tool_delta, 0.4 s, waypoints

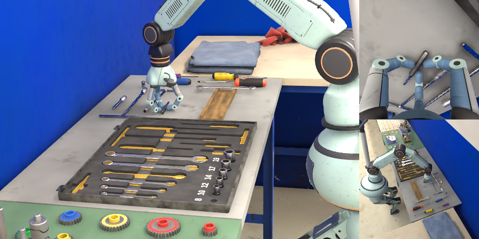R -82 621 1793, 0 100 0, -98 0 18, 21, tips 0 -18 133, 16 9 133, -16 9 133. Base. Camera 1423, -2 34 94, 100 5 0

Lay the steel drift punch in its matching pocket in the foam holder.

R500500500500500500494t500500500i497499500m506496500 B500500500
